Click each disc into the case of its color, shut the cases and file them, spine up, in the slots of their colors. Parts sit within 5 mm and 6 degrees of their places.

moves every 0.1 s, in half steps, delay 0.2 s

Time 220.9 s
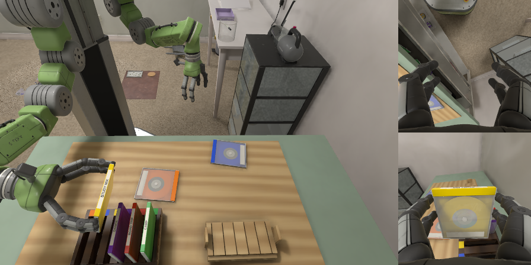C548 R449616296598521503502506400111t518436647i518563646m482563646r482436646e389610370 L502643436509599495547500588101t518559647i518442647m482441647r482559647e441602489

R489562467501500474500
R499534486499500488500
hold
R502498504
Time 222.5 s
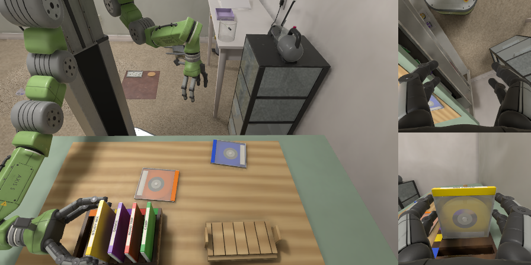C548 R446635287600501504504506400111t518436647i518563646m482563646r482436646e387613358 L502643436509599496547500588101t518559647i518442647m482441647r482559647e441602489

R499524508
R498522504t499510502i501478503m501480503r501525503
R498516502
R500510502
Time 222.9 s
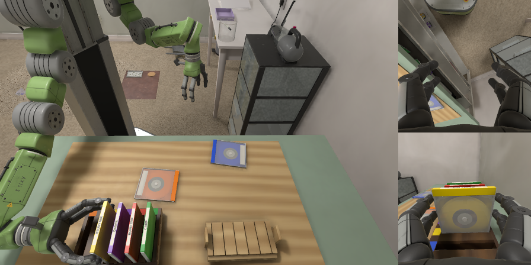C548 R446640288600500504504501400111t518436647i518563646m482563646r482436646e387614358 L502643436509599496547500588101t518559647i518442647m482441647r482559647e441602489

hold
hold
Rt500508502i501484502m501485502r501520503
Rt500503500i500495501m500495501r500506501
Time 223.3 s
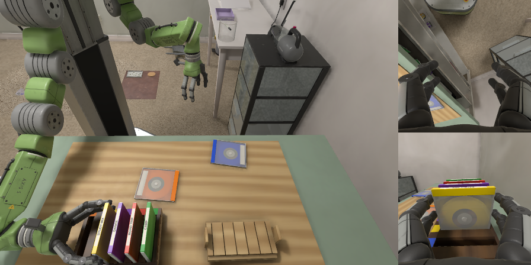C548 R446642288600500504504501400113t518434647i518563647m482563647r482435646e387614357 L502643436509599496547500588101t518559647i518442647m482441647r482559647e441602489

Rt500499500i500501500m500501500r500499500
Rt500499500i500501500m500501500r500499500
Rt500498500i500502500m500502500r500499500
Rt500498500i500502500m500502500r500498500
Rt500495500i500506500m500505500r500494500
Ri500506500m500506500r500495501
Rt501498500i500505500
hold
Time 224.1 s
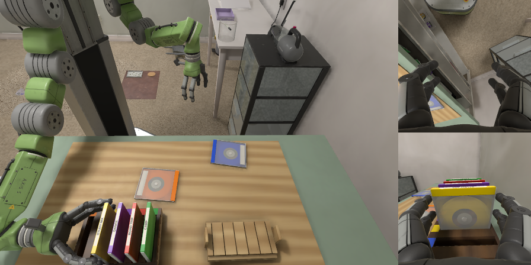C548 R446642288600500504504501400124t517429647i518569646m482568647r482429646e387614357 L502643436509599496547500588101t518559647i518442647m482441647r482559647e441602489

R498498504
R492498503
R482496502
R472492501
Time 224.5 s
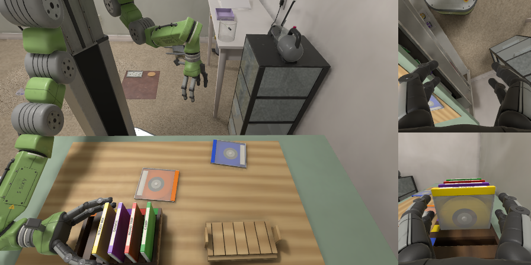C548 R446642288600500504504501400126t518428647i518572646m482572646r482427647e387614358 L502643436509599496547500588101t518559647i518442647m482441647r482559647e441602489

R464482502496500502500i500499500r500501500
R464462518481498508500
R470444537464494515500
R486444555450490519500
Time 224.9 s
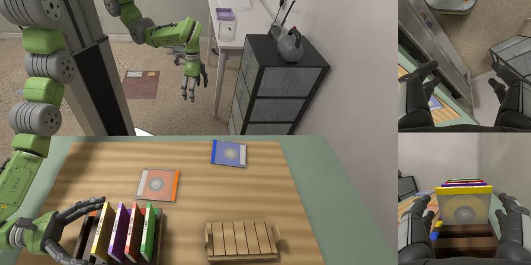C548 R439640288600502504504498400126t518428647i518572647m482572646r482428647e384614360 L502643436509599496547499588101t518559647i518442647m482441647r482559647e441602489

R506452563441488522500
R528466565439484524500
R542478565441482526500
R554488566441478526500
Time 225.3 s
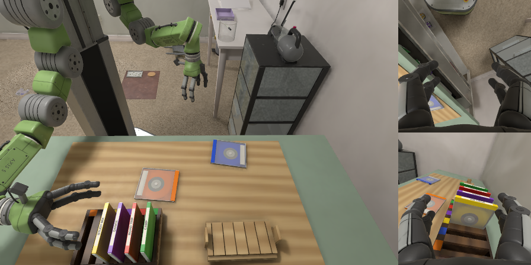C548 R438629299598519506513463408126t518428647i518571646m482572646r482429647e386616374 L502643436509599496547499588101t518559647i518442647m482441647r482559647e441602488

R560496566443476526500
R566502565445472527500
R570508563447470525500
R574512562449466525500
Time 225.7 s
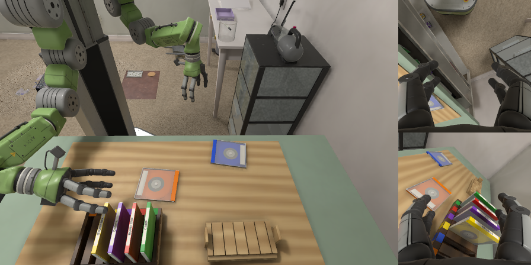C548 R450629313590542508537434435126t518428647i518571646m482572646r482429647e391619384 L502643436509599496547499588101t518559647i518442647m482441647r482559647e441602488

R576516562451464525500
R578516560453460525500
R580520560455458526500
R583522559457456524500
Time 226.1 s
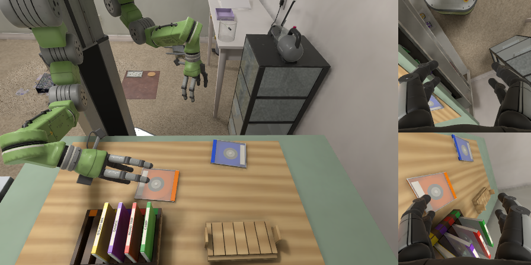C548 R466632326578562509562426475126t518428647i518571646m482572647r482429647e395620389 L502643436509599496547499588101t518559647i518442647m482441647r482559647e441602488

R583524559461454524500
R583524559463452524500
R583526557465448525500
R583528557469446525500
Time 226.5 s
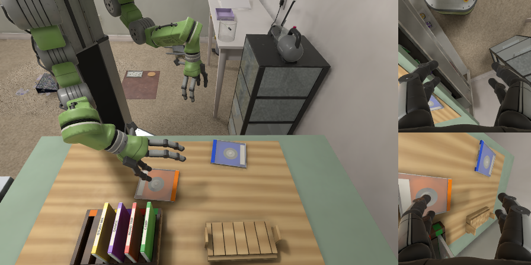C548 R483638338561579511576438521126t518428647i518571646m482572647r482429647e404620388 L502643436509599496547499588101t518559647i518442647m482441647r482559647e441602488

R583528557472446523500
R583528555474446523500
R583530555476444524500
R581530554479444524500
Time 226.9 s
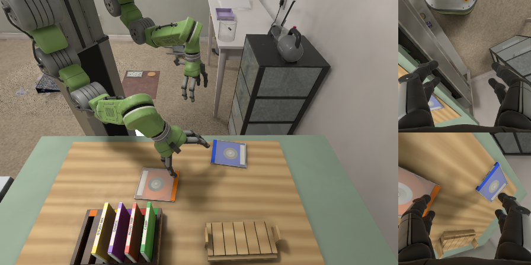C548 R501645350540591512568462562126t518428647i518571646m482572647r482429647e421616385 L502643436509599496547499588101t518559647i518442647m482441647r482559647e441602489

R579530554479444524500
R577530552479444526500
R571530549481448526500
R556524542484458522500
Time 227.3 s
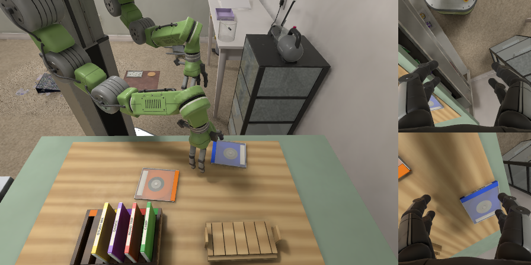C548 R518652362517598509540485590126t518428647i518571646m482572647r482429647e441607386 L502643436509599496547499588101t518559647i518442647m482441647r482559647e441602489

R537516530486470515500
R517508516491484507500
R504502504
hold
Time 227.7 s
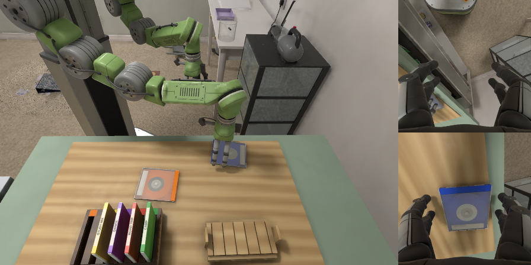C548 R529657369500600500514500599126t518428647i518571646m482572647r482429647e455598389 L502643436509599496547500588101t518559647i518442647m482441647r482559647e441602489

hold
hold
hold
hold
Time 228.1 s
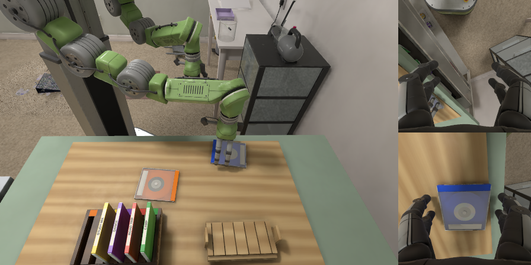C548 R529658369500600500513501599126t518428647i518571646m482572647r482429647e455598389 L502643436509599495547500588101t518559647i518442647m482441647r482559647e441602489

R496498500
hold
hold
R498498500
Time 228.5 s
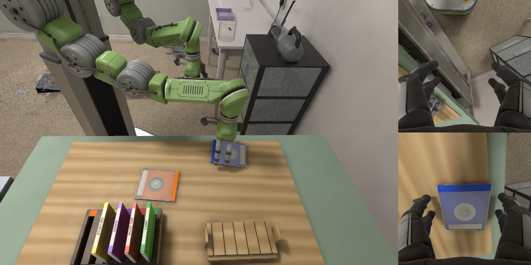C548 R529658369500600500513500599126t518428647i518571646m482572647r482429647e454598389 L502643436509599495547500588101t518559647i518442647m482441647r482559647e441602489

hold
R498506500
R500520500
R500528500
R498526500
R498518500
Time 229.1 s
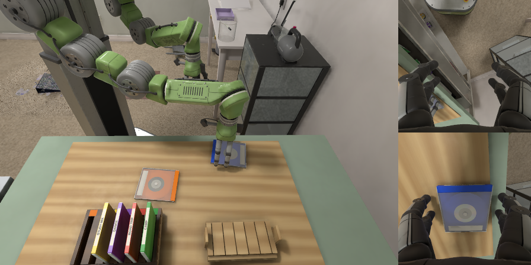C548 R529661369499600500513500599126t518428647i518571646m482572647r482429647e455599389 L502643436509599495547500588101t518559647i518442647m482441647r482559647e441602489

R498510502
R498504502t500506500i500494500m500494500r500506500
R498504502502498500500t500512500i500488500m500489500r500511500
Rt500512500i500488500m500500501r500513500
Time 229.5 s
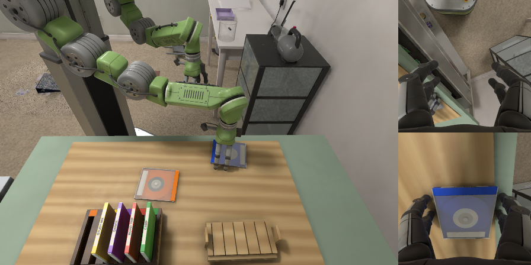C548 R529664369500600499514501599126t518428646i518571647m482571647r482428646e455600389 L502643436509599495547500588101t518559647i518442647m482441647r482559647e441602489

Rt500510501i500501500m500503501r500507501
R496506502t500500502i500495502m500493502r500505502
Rt500504503i500486503m500480503r500511504
Rt500508503i500476503m500473503r500518504
